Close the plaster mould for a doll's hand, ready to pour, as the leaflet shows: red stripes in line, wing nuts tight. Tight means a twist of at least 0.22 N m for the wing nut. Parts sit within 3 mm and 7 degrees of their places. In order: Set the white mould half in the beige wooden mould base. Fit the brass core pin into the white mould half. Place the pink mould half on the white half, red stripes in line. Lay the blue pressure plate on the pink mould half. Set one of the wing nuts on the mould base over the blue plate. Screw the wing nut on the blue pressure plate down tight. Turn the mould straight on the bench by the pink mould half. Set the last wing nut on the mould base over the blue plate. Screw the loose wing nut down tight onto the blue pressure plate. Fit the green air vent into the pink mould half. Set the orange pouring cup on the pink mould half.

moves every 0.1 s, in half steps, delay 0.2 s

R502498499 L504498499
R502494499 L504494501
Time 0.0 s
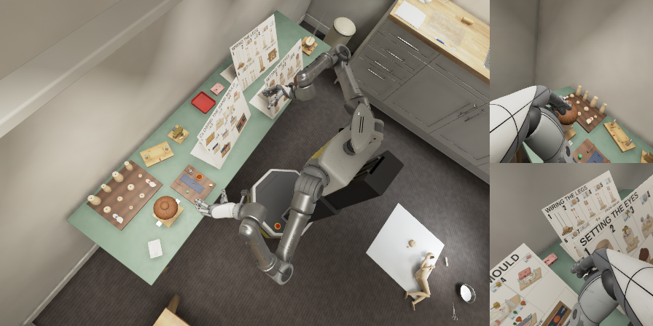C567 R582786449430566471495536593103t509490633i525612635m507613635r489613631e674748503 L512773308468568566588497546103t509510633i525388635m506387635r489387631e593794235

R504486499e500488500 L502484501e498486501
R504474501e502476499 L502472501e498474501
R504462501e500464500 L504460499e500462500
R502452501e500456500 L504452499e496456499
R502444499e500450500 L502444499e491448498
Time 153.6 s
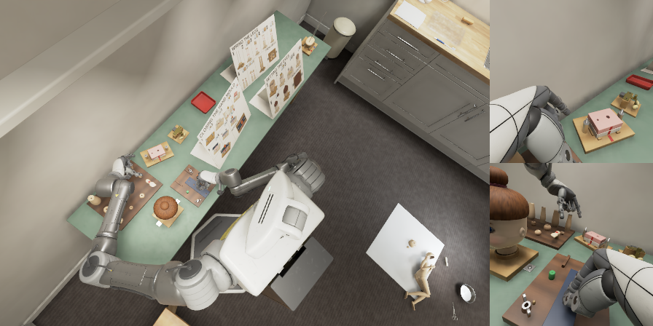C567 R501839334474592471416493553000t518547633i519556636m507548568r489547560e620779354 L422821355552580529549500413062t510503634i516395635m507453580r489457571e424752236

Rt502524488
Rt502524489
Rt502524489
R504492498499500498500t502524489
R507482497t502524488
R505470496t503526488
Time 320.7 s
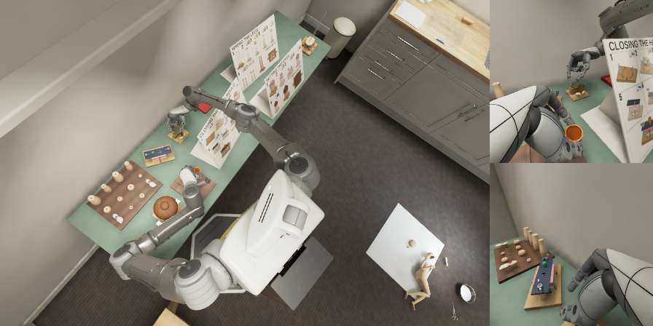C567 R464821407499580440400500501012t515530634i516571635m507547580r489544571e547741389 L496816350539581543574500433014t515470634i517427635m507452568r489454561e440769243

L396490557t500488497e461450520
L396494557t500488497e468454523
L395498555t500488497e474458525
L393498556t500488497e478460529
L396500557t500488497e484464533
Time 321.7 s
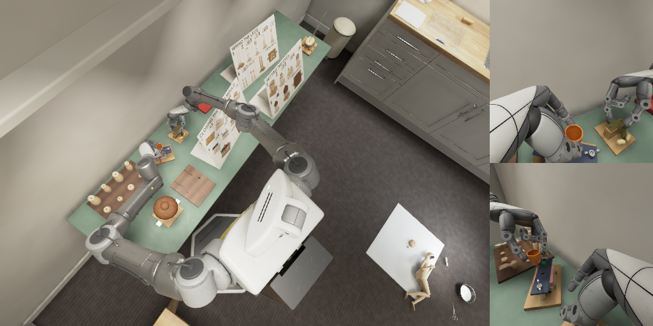C567 R463821407499580440400500501012t515530634i516571635m507547580r489544571e548741389 L446814379540581543573499432014t515470634i517427635m507451568r489453560e426748256

L503526497t500488497e518522505
L503508497t500488497e509510505
Lt500488497e504502505
Lt500487497
L503500497t500487497
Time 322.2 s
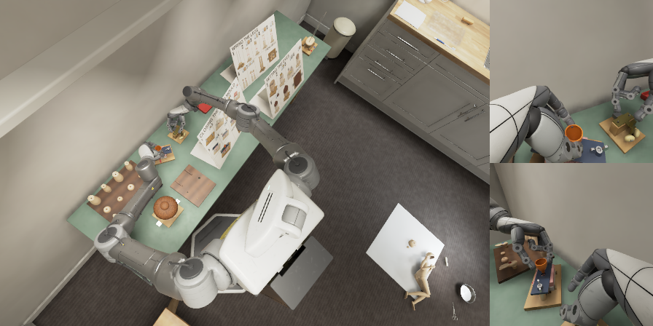C567 R463821407499580440400500501012t515530634i516571635m507547580r489544571e548741389 L444822379539581543574500432014t515470634i517427635m507451568r489453560e430754257

L505508496501500502500t500488497
L505514498502500504500t500488497
L504516498t500488497
L501512497t500488497
Lt500488497
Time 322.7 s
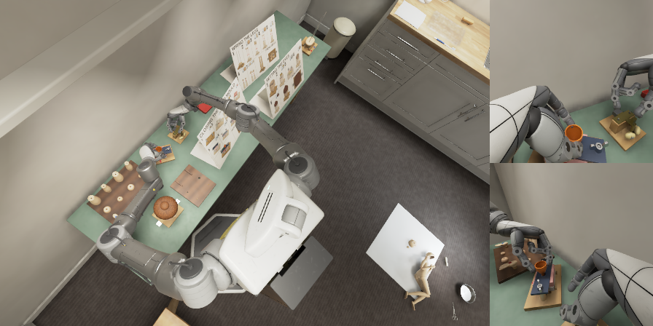C567 R463821407499580440400500501012t515530634i516571635m507547580r489544571e548741389 L445824379538581544574501432014t515470634i517427635m507451568r489453560e432756257

Lt500488497
Lt500488497
Lt500488497
L502500499t500488497
L502504499t500488497
L501506497t500488497
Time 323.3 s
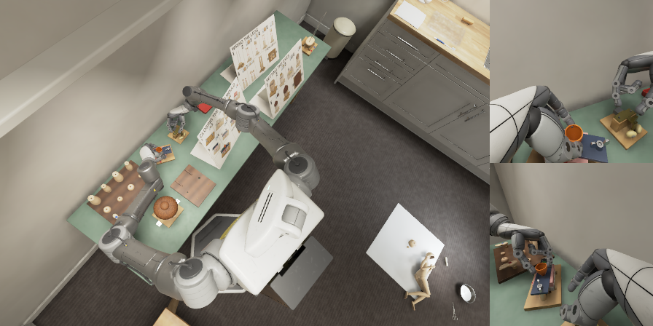C567 R463821407499580440400500501012t515530634i516571635m507547580r489544571e548741389 L445826379538581544574502433014t515470634i517427635m507451568r489453560e433757256

Lt500488497
Lt500488497
Lt500488497
Lt500488497
Lt500492498i501508498
Lt500498500i500502500
Lt500501500i500499500
hold
Lt500501500i500499500
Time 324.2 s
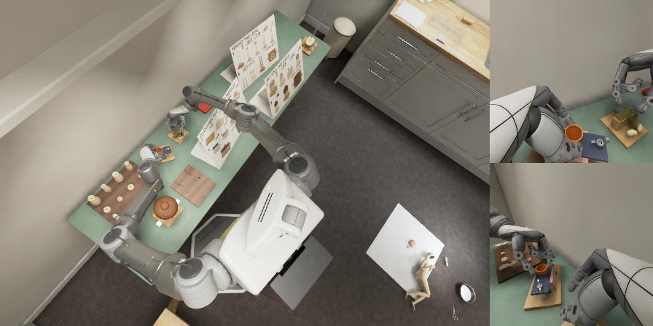C567 R463821407499580440400500501012t515530634i516571635m507547580r489544571e548741389 L445827379538581544574502433015t515471634i517427635m507451568r489453560e434758256

Li500499500
Lt499504500i500496500
Lt499506500i500495500m500501505r500502504
Lm500502508r500501506
Li500499500m500502508r500501506
L501494497m499500506r500501506
L501482497m499500505r500502505
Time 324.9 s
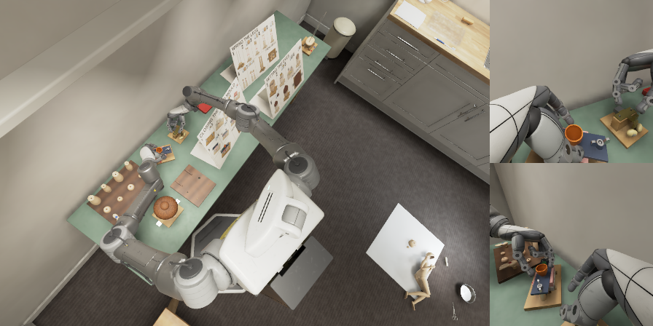C567 R463821407499580440400500501012t515530634i516571635m507547580r489544571e547741389 L445827379538581544574502433024t514477634i517421635m507453572r489455564e434758256

L498470496
L498466495m500500502
L497472493e485480500
L498484495e490486502
Le498494505
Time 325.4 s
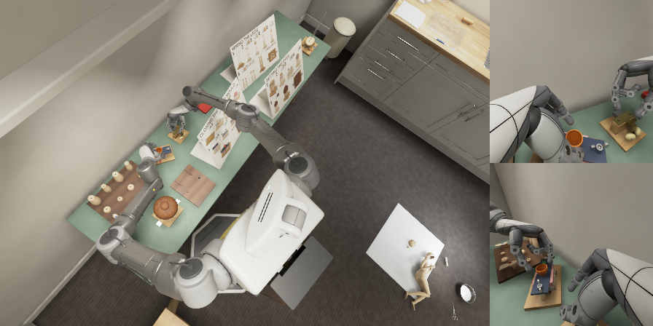C567 R463821407499580440400500501012t515530634i516571635m507547580r489544571e547741389 L444822379538581544574502433025t514478634i517421635m506453580r489457571e431755256

L501498497
hold
R505490498t500497500i500503500 L501492497t500502500i500498500
R510478502t499494500i500506500 L502476499t499505500i499494500
R520466511t499491500i500509500 L502452499t499508500i500491500e478468505
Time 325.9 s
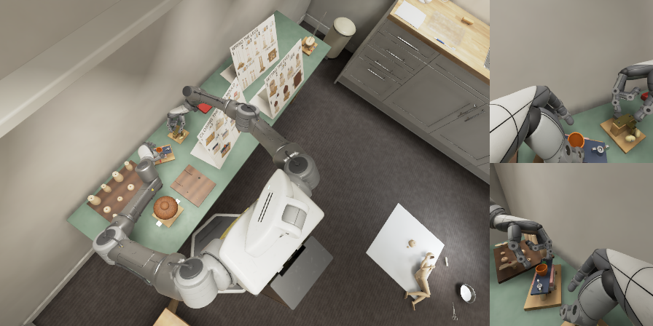C567 R463821407499580440400500501012t515530634i516571635m507547580r489544571e547741389 L444820378538581544574502433025t514478634i517421635m507453580r489457571e430754255

R535458524t498489500i500511500 L502424499t499507500e467450504
R544458535t498489500i500511500 L502406499i500496500e460436504
R538466531t499492500i500508500 L501400497500500500500e461430506
R526476519t499495500 L501406497e466432506
R514486507 L499426498e475444507
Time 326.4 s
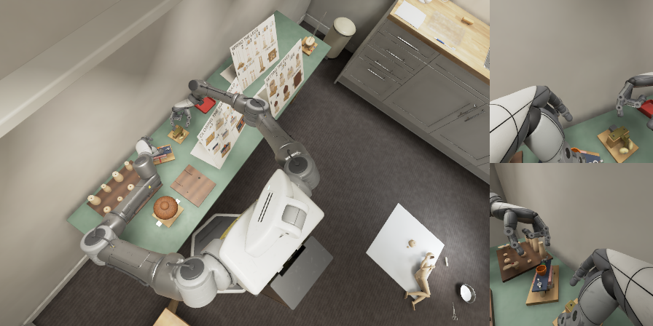C567 R470813414499580440400500501034t513516634i516586636m507547580r489544571e556738395 L444804378538581544574502433038t512486634i516412635m507453580r489457571e423745255

L499452498
L501476497
hold
hold
hold
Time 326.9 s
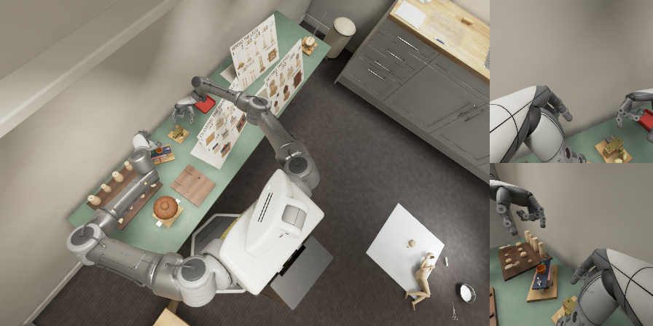C567 R472811416499580440400500501038t512513634i516588636m507547580r489544571e559736397 L444790378538581544574502433038t512487634i516411635m507453580r489457571e417733255

hold
hold
hold
hold
hold
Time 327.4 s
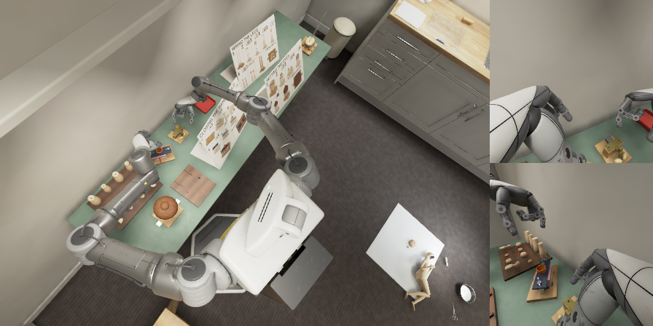C567 R472811416499580440400500501038t512513634i516588636m507547580r489544571e559736397 L444790378538581544574502433038t512487634i516411635m507453580r489457571e417733255

hold
hold
hold
hold
hold
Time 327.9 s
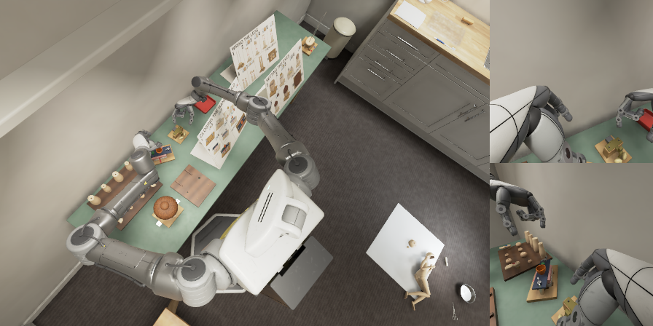C567 R472811416499580440400500501038t512513634i516588636m507547580r489544571e559736397 L444790378538581544574502433038t512487634i516411635m507453580r489457571e417733255

done
